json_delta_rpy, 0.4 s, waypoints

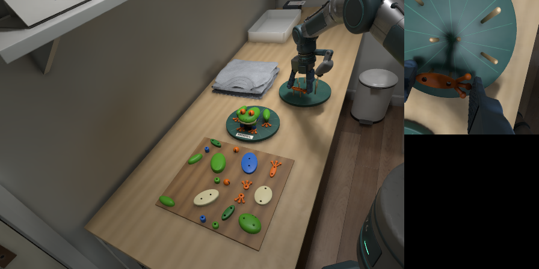R 353 -620 68, -13 6 -99, -91 38 14, 75. Base. Camera 336 397 748, 38 -65 -66, -92 -35 -18

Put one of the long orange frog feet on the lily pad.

{"arm": {"position": {"x": 0.5, "y": 0.0, "z": -22.6}, "rotation": {"roll": -0.4, "pitch": -0.1, "yaw": 0.5}, "grip": 0.80}}
